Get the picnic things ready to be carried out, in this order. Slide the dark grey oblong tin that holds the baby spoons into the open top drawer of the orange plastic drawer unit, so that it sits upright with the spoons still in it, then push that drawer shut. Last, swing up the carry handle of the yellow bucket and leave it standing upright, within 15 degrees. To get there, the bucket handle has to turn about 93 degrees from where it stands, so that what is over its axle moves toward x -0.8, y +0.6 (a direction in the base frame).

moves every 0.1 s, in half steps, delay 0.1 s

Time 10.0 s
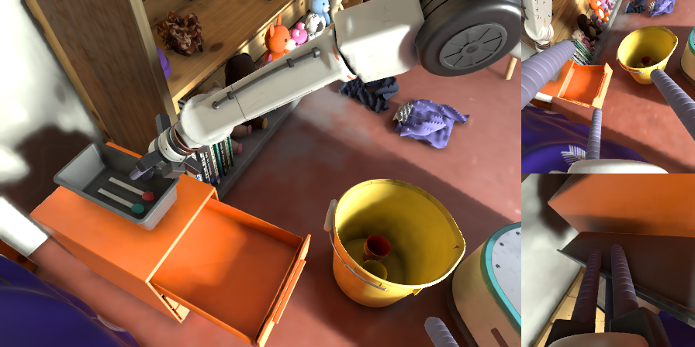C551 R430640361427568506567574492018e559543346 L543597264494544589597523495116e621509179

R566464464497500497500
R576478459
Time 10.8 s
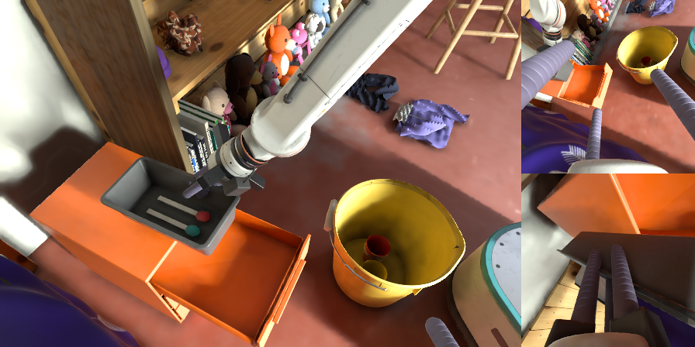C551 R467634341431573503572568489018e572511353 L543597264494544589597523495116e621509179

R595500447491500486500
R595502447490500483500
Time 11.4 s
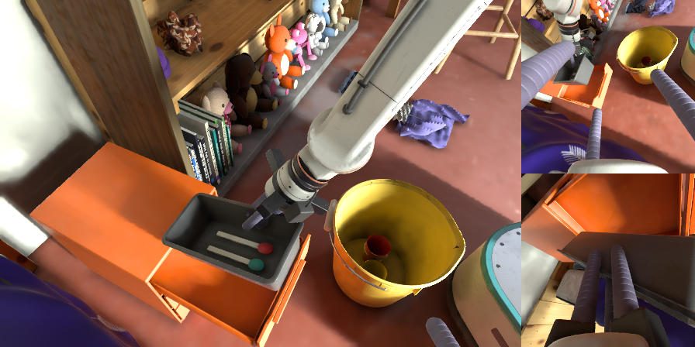C551 R494641327448586495585550483018e577503346 L543597264494544589597523496116e621509179

R512526493494500492500
hold
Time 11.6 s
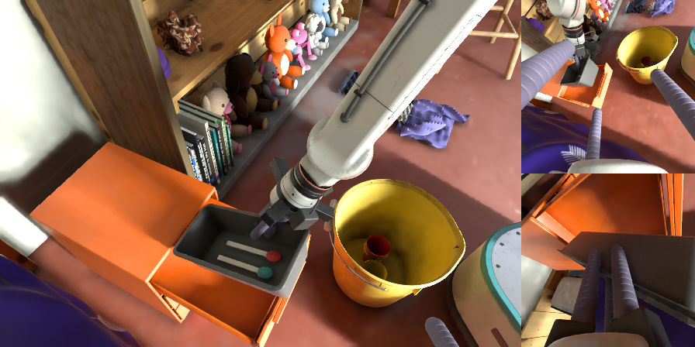C551 R496644326452587493587546482018e576504345 L543597264494544589597523496116e621509179

hold
hold
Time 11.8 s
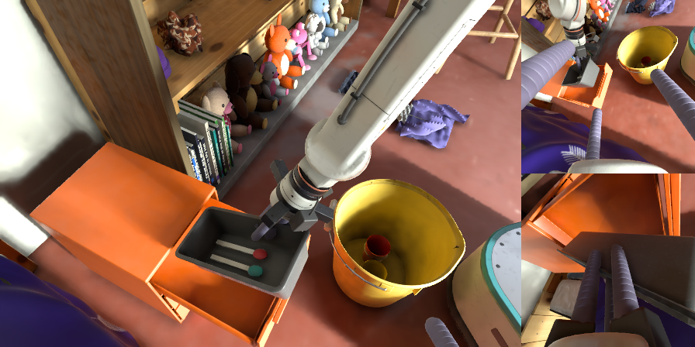C551 R496645326452587493587546482018e576505345 L543597264494544589597523495116e621509179

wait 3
R500496498
hold
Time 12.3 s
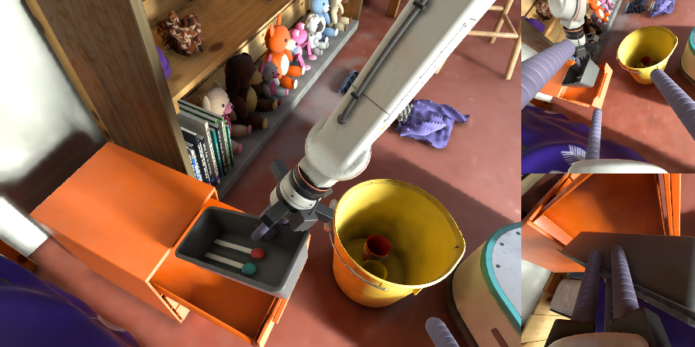C551 R496645326452587493587546482018e576505345 L543597264494544589597523496116e621509179

R500496500
hold
hold
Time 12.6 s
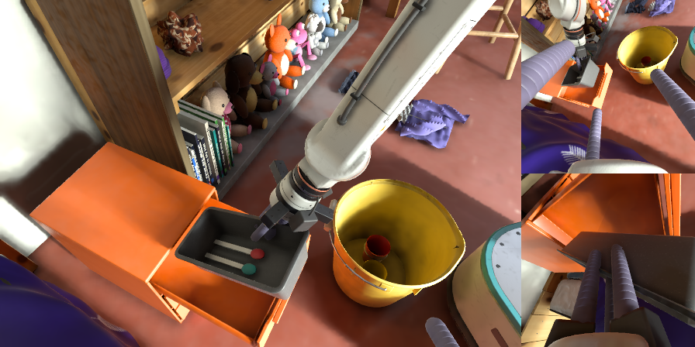C551 R496645326452587493587546482018e576505345 L543597264494544589597523496116e621509179

R498512500
R496530501
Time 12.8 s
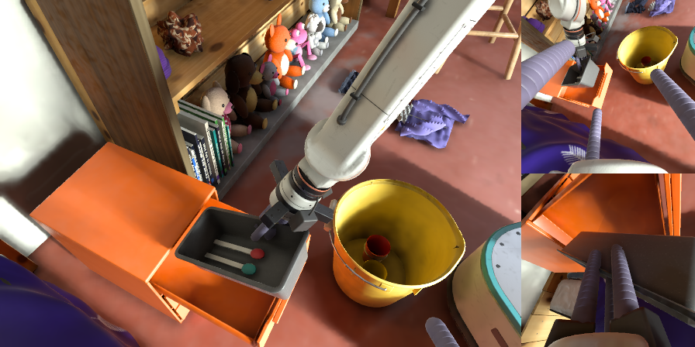C551 R495646326452587493587546482018e575506346 L543597264494544589597523496116e621509179

R492542506
R487540509499500504500
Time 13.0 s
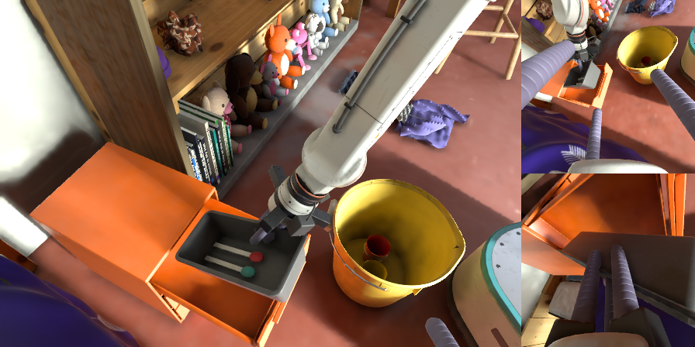C551 R495650326452587493587546482018e573508347 L543597264494544589597523496116e621509179

R479530511
R472522514501500506500
